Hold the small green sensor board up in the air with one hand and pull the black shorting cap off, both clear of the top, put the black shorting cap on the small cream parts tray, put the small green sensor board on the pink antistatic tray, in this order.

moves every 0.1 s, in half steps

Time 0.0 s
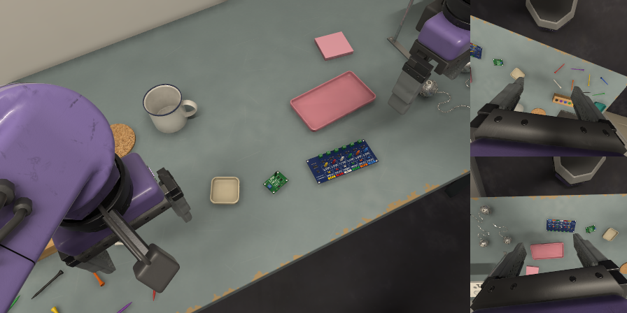C561 R563602331500600500418500443094e630579292 L467598277500600500418500443094e460530195

R500500500500500500473
R490510497
R471524492502498502500
R448544486504496503500
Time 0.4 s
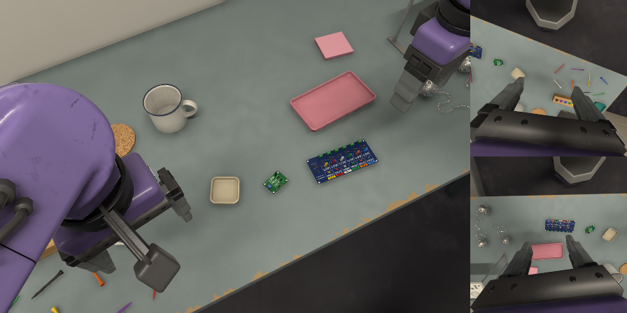C561 R560604331500600501418500443067e630579293 L467598277500600500418500443094e460530195

R427562481507494505500
R419570478507494507500
R421568480507494507500e471538524
R427562481507494505500e461564529 Le500500500
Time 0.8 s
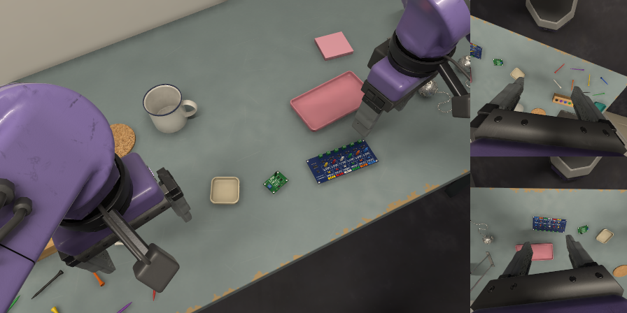C561 R548615327497600504420500440067e626582296 L467598277500600500418500443094e460530195

R425564479507494507500e449594530 Le500500498
R417572478507494507500e439614528
R408580477507494509500e430622521
R404586476507494507500e423616514
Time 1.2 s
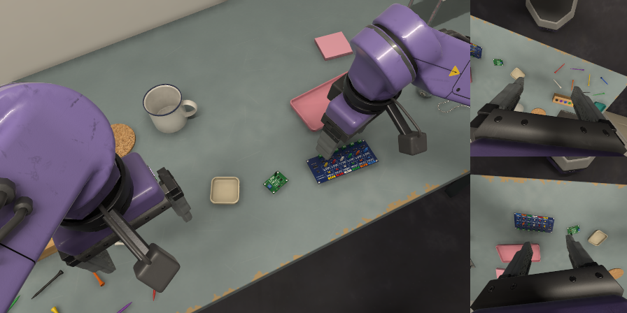C561 R534627324493599508422500437067e616598301 L467598278500600500418500443094e460529195

R404588474509494507500e422612504
R404588474509494507500e421606494
R410590475509494509500e427602483
R419594478509494509500e438598473
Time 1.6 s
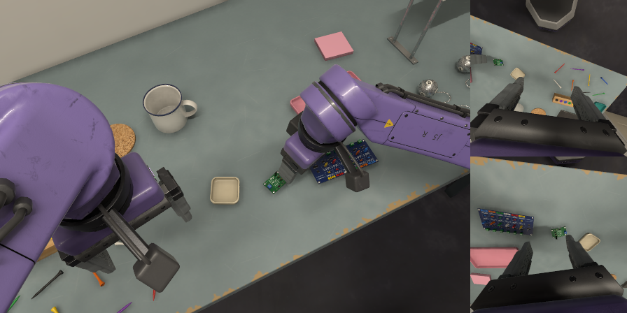C561 R519641320489599512424500435067e603616301 L467598278500600500418500443094e460530195

R439590483509494507500e458584469
R465578490e478566468
R485554496e493542477
R496530499
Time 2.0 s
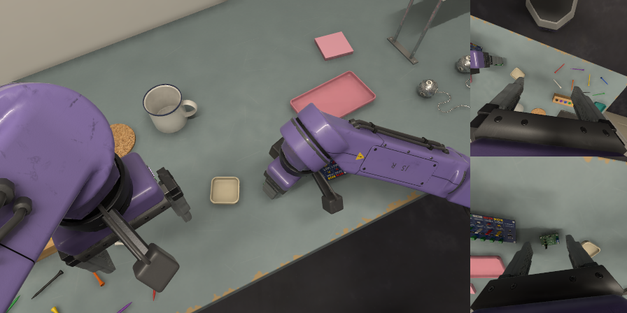C561 R513653319486598515426500433067e598627296 L467598278500600500418500443094e460530195

hold
R500504500
hold
hold
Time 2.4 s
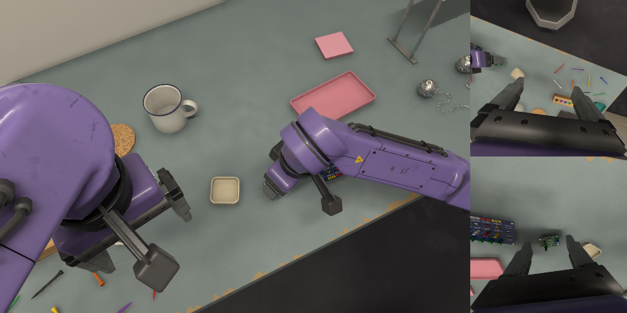C561 R513654319486598515426500433067e598629296 L467598277500600500418500443094e460530195

R498520500500498500494
R498540502
R498548502
R498542500e500528482
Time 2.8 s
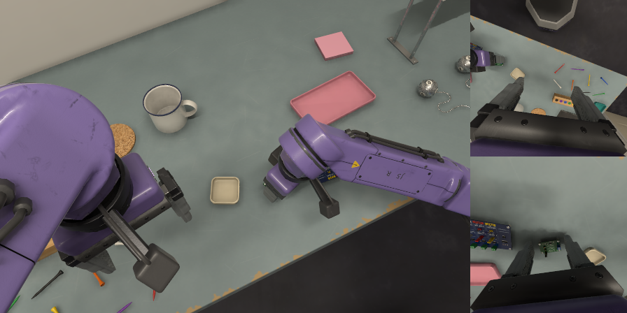C561 R513660319486598515426500432061e598631294 L467598278500600500418500443094e460530195

R498526500
hold
hold
hold
hold
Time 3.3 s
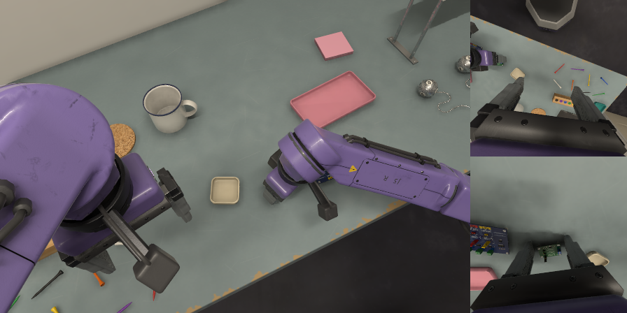C561 R512662319486598515426500432061e598633292 L467598277500600500418500443094e460530195

R500502500500500500460
R500502500500500500460
R500502500500500500460
R500502500500500500490
R500502500500500500490
R500502500500500500490
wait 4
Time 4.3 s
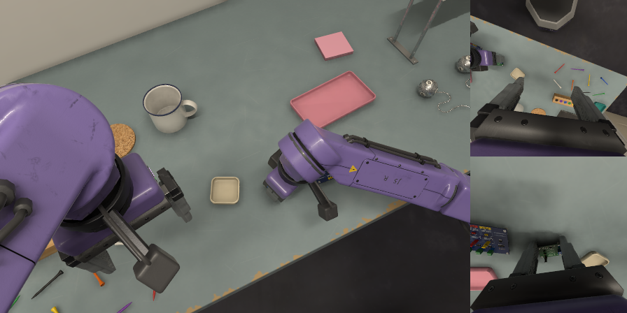C561 R512662319486598515426500432044e598633292 L467598277500600500418500443094e460530195

R500484500500498500500 L505508509497494494460
R500468500502494502500 L513518521494486487460
R498454500504482503500 L518530534491478477460
R496452499504472503500 L526538543488472471460
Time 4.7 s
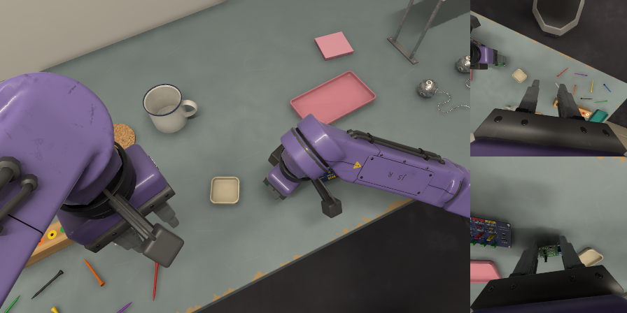C561 R512657319484597516430500428044e598632294 L469601281508600497423504437023e459532199

R494452497507462505500 L528542549486468467475
R493454493507458505500 L531544553486466467500
R491454491507456507500 L529544553486466466500
R490456487507456507500 L531544553488466465500
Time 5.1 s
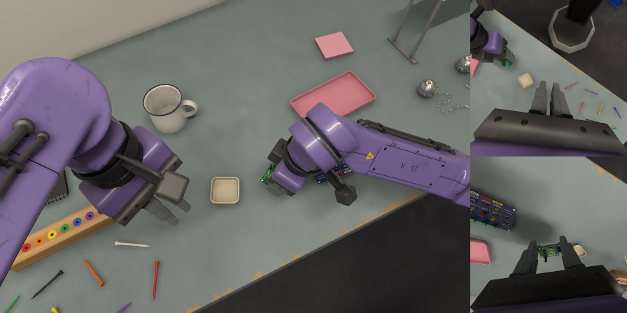C561 R511650318479596515446501416044e600628295 L473607288525597492435511425013e458541210

R488458483507456507500 L529542553488466465500
R486460482507456507500 L529542555488466465500
R483460480509456507500 L529542555486466466500
R481462476509456505500 L531542555486466466500
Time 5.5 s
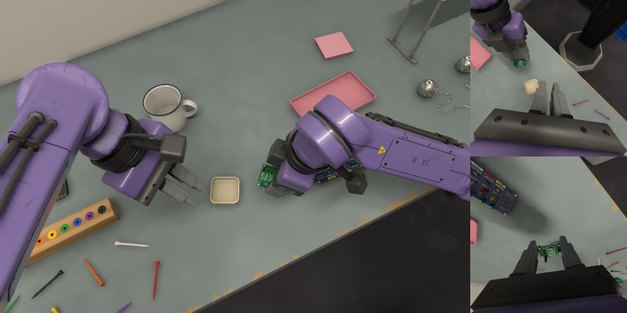C561 R509643315470595513471504404044e601626297 L478615298547588491456515412013e456552219

R481464474507456505500e502472514 L533540554486464466500
R481466474507458505500e506466515 L533540554486464467500
R485472478505466505500e508468513 L537540554488464467500
R490478483505474505500e507476509 L542538549488466467500
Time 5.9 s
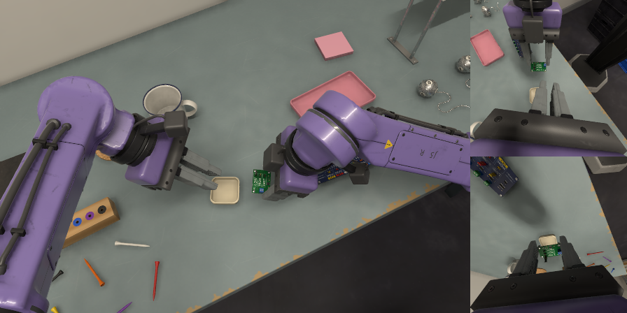C561 R506638311465593509493507401044e601621299 L484622307564577495477513404013e456565226

R495486489502484504500 L550536542488466465500
R497494494 L554530532488466467500
L557524519491474475500
L552518510494482485500
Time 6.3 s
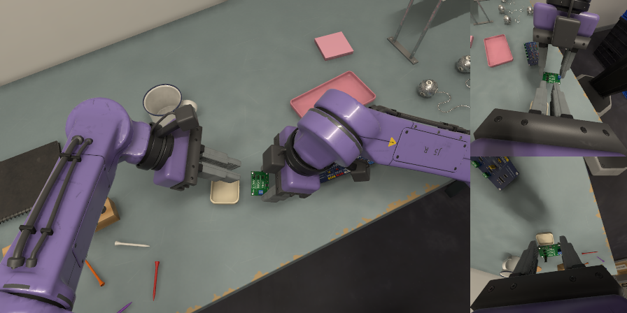C561 R505636310464593508498508400044e602620300 L493627312576565502495509401013e456572229

L537512503497492492500
hold
L506502501
hold
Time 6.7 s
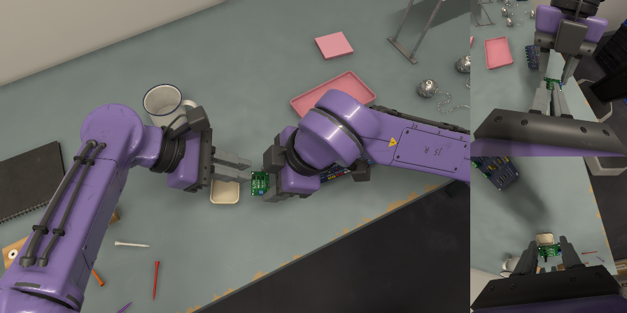C561 R505636310464593508498508400044e602620299 L496628312577563504498508400013e457572229

hold
hold
L516504500
L528508501
L534510500
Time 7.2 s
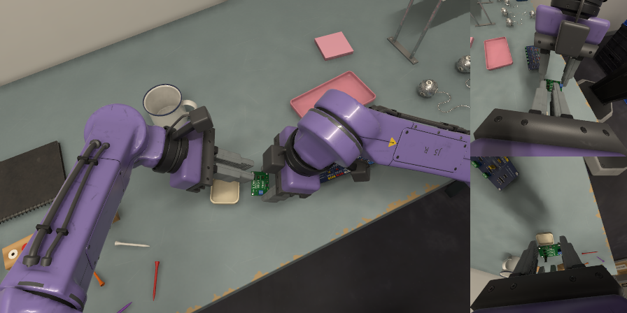C561 R505636310464593508498508400044e602620299 L498628312577563504498508400013e457572229

L526508499
L516504500
hold
hold
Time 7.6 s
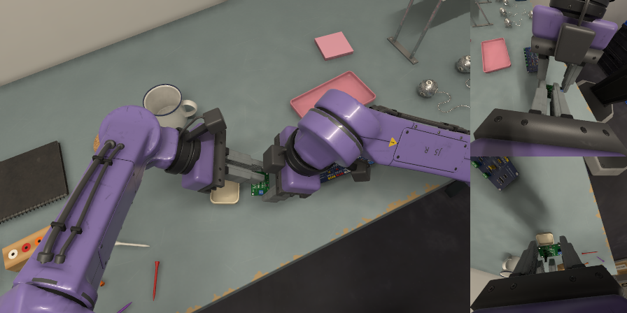C561 R505636310464593508498508400044e602620299 L502629312577563504498508400013e458572229

hold
L500500500500500500487
hold
hold
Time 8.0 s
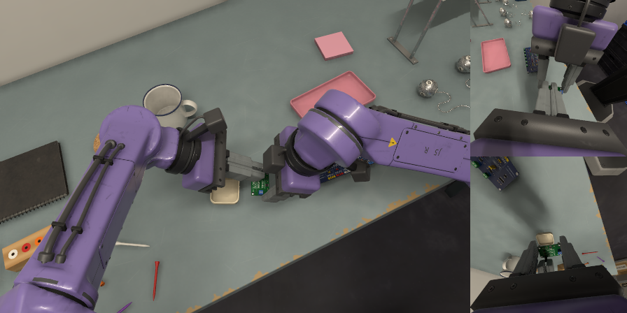C561 R505637310464593508498508400044e602620300 L502629312577563504498508400004e458572229

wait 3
L502494500
L502486498
L504476498
L506470497
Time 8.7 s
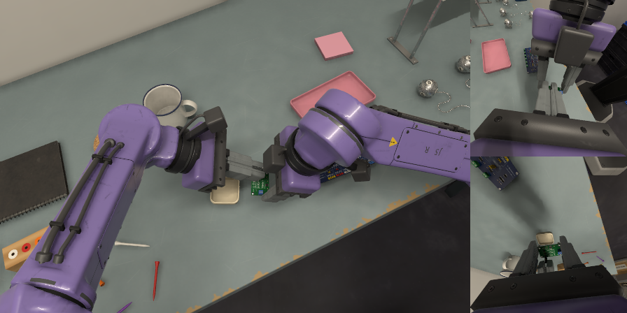C561 R505636310463593508498508400044e602620299 L502628312577564504498508400004e458571229

L504476498
hold
hold
hold
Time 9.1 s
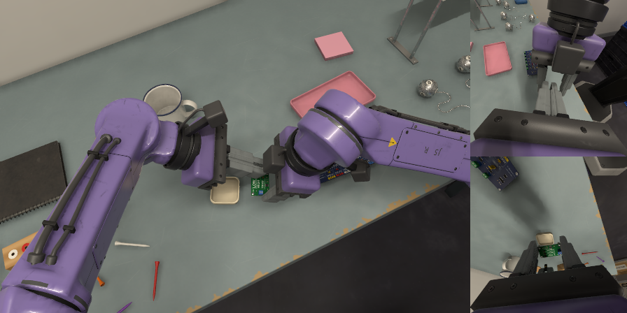C561 R505637310464593508498508400044e602620299 L502625312577563504498508400004e458569229

hold
L482508504498494500500
L461520509496486502500
L440552518494474503500
L429582525493464505500
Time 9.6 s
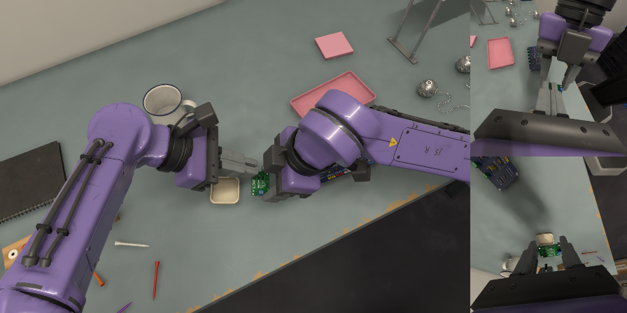C561 R505636310464593508498508400044e602620299 L498628313576564507504506400004e457570228

L429606529491456505500
L435614528489454507500
L454604520491462507500
L473586511495474505500
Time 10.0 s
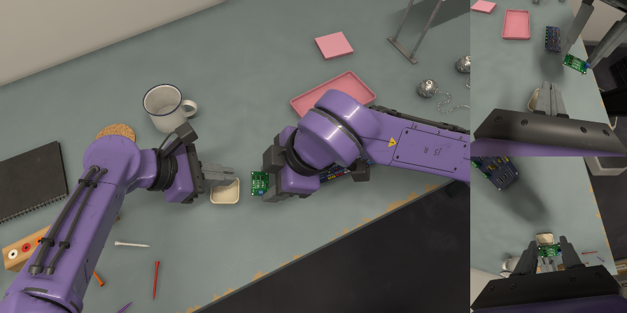C561 R505637310464593508498508400044e602620299 L487645318571567521527501404004e454577228

L489554505
L496528502498494502500
hold
hold
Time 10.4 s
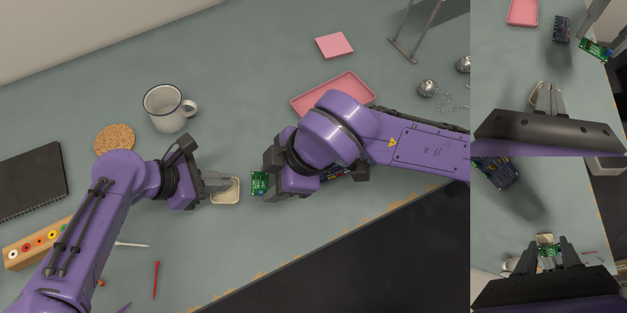C561 R505636310464593508498508400044e602620299 L486652318569568524533500406004e454579229

hold
hold
L498514500
L498528500
L498534500
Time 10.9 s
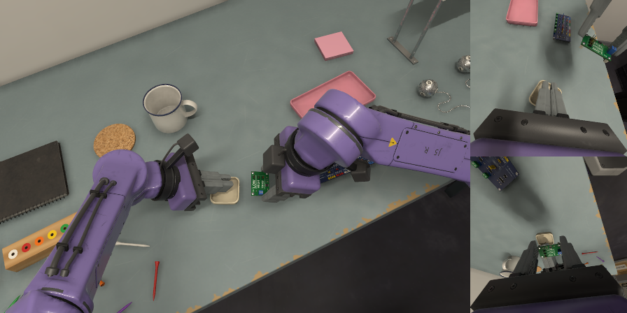C561 R505636310464593508498508400044e602620299 L485654318569568524533500406004e454581229

L498528502
L500516500500498500500
L500508500
hold
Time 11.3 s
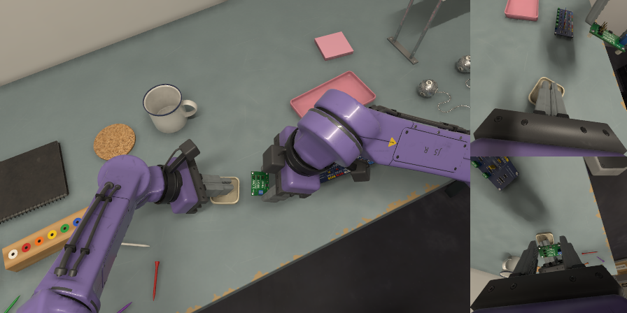C561 R505636310464593508498508400044e602620300 L485657319569568524533500406004e454583230

hold
hold
L500500500500500500511
hold
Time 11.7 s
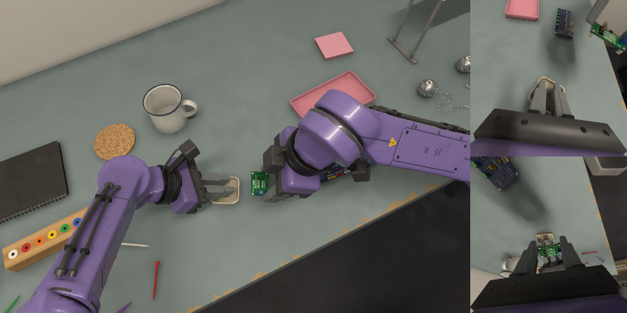C561 R505636310464593508498508400044e602620299 L485657319569568525534500406015e454583230

hold
hold
hold
hold
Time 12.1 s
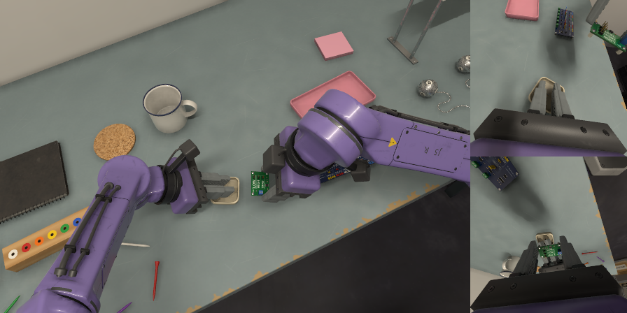C561 R505636310464593508498508400044e602620299 L485657319569568525534500406015e454583230

R515504522498508498500e517484504 L500480498
R530508547498516498500e537468505 L500456496
R552514576496526497500e555452505 L500424484
R566518597493534495500e559454501 L502402469
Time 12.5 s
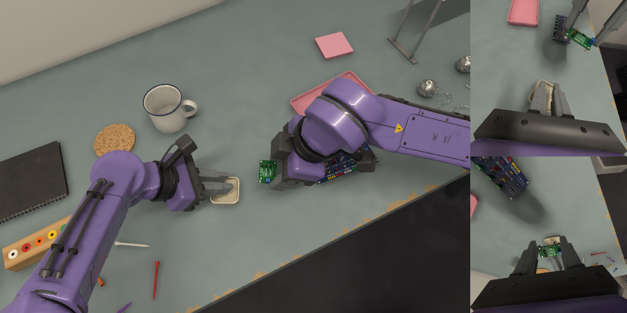C561 R510638318466594510489507401044e606616300 L485650317569568525534500406015e453578229

R576520609493538495500e556456497 L504392451
R579520613491540495500e548464494 L503394441500500500540
R581520615493542495500 L503410441500502500540
R581520617493542493500 L502432453500502498540
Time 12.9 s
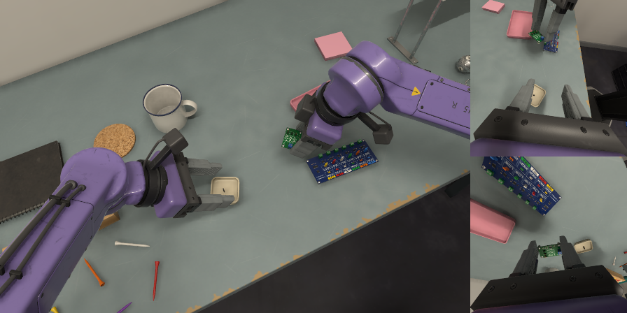C561 R523641336471595512467502406044e614610300 L486634309568569525534501406068e449561220

R581522617493542493500 L502460469498502498525
R581522617493540493500 L502480486
R579524615493540493500
R579524615493540493500 L502498498500500500500
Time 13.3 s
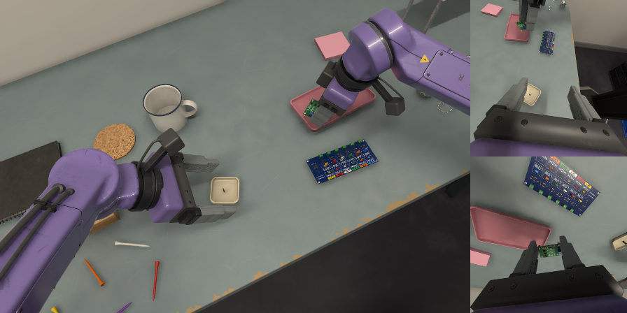C561 R536645355478597514446500416044e616608299 L486630306569568525534500406080e448556217

R576530611493542493500
R571540602495540495500
R551550572497530494500
R531554542500520496500
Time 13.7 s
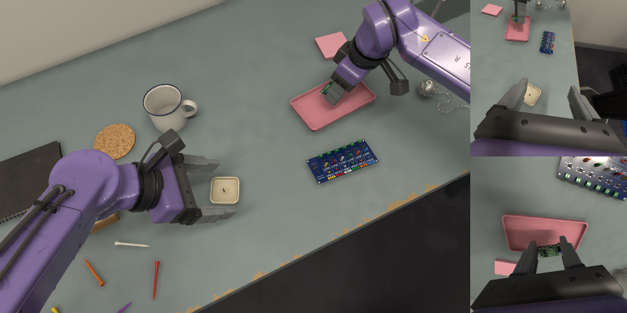C561 R547652371484598514430499428044e612607301 L486630306569568525534500406080e448556217

R512540517
hold
hold
hold
hold
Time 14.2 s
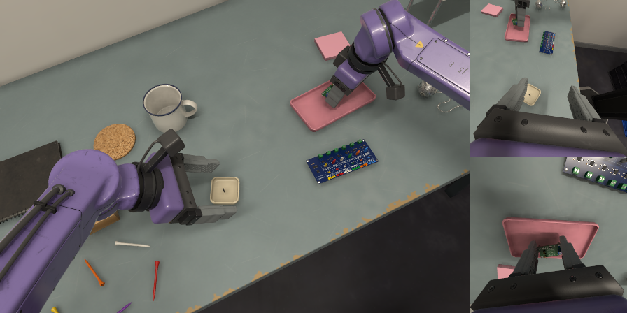C561 R548656372485598515428500430044e611609301 L486630306569568525534500406080e448556217

hold
R498514500
R496526500498500500500
R496530500
R498526500
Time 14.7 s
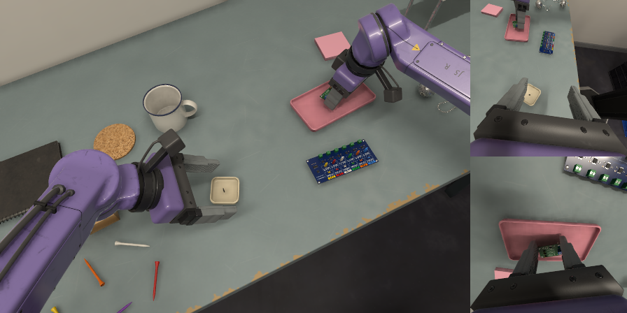C561 R548659372485598514428499430044e610610301 L486630306569568525534500406080e448556217

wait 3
R500500500
hold
hold
R500500500500500500511
hold
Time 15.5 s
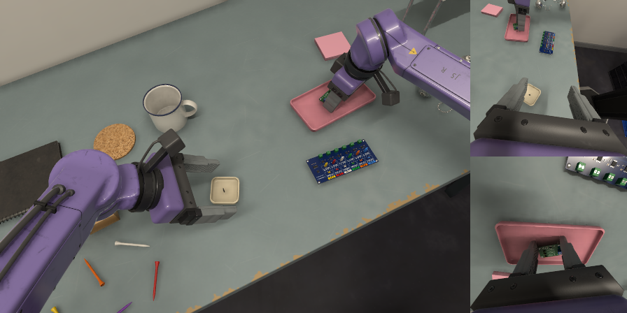C561 R548661372485598514428499430044e610611301 L486630306569568525534500406080e448556217

hold
hold
hold
hold
R500490500
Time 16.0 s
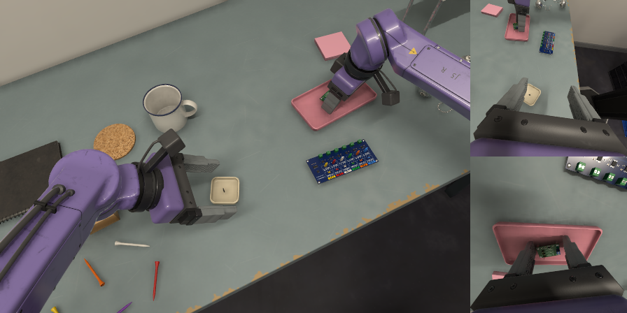C561 R548661372485598514428499430055e610611301 L486630306569568525534500406080e448556217

R500472500
R501444496
R504418485e514476502
R508402471
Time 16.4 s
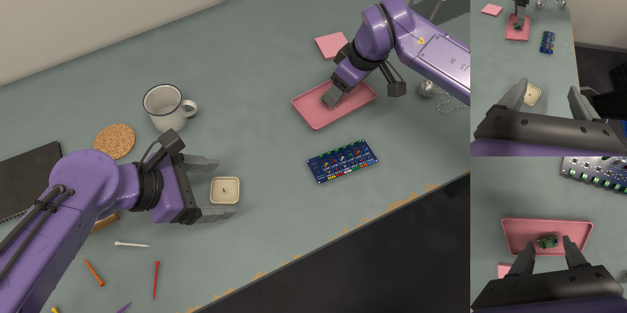C561 R548652371485598514428499430055e611608301 L486630306569568525534500406080e448556217

R514400452
R515412446500500500525
R516432450
R511454462
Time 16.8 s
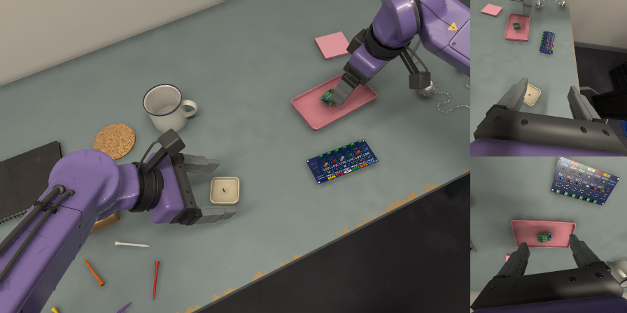C561 R550638363485598515428499430080e618603300 L486630306569568525534500406080e448556217

hold
hold
hold
hold
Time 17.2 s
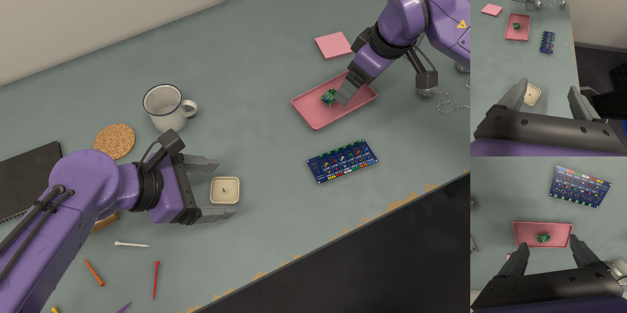C561 R551636361485598514428499430080e620602299 L486630306569568525534500406080e448556217

hold
hold
hold
hold
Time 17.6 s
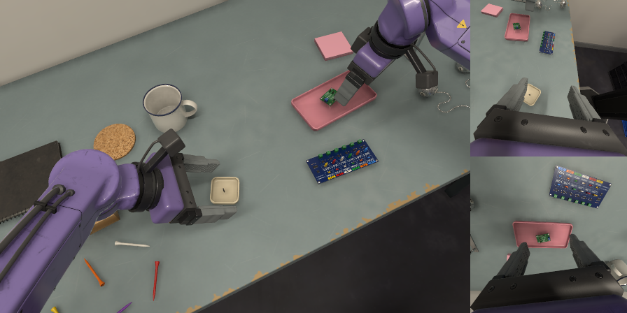C561 R551636361485598514428499430080e620602299 L486630306569568525534500406080e448556217

hold
hold
hold
hold
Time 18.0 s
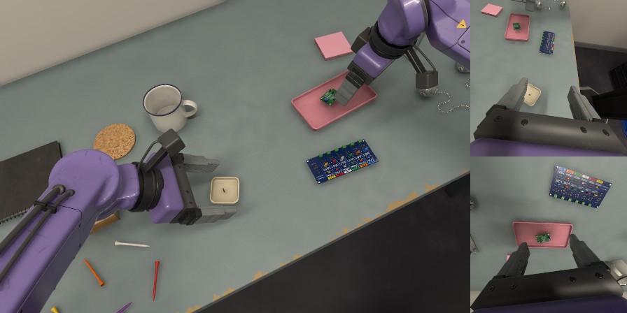C561 R551636361485598514428499430080e620602299 L486630306569568525534500406080e448556217

done
